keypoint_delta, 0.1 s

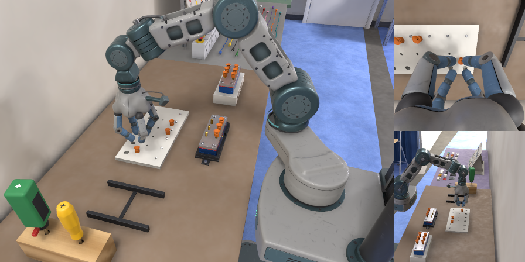R -180 570 696, 2 100 0, -88 1 -48, 25, tips 0 -22 157, 22 0 158, 0 22 157, -22 0 157. Base. Camera 654, 0 63 78, 100 1 0

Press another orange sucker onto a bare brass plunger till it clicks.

R491523497501500503494499499t500500500i500500500m500500500r499500500 B500500500
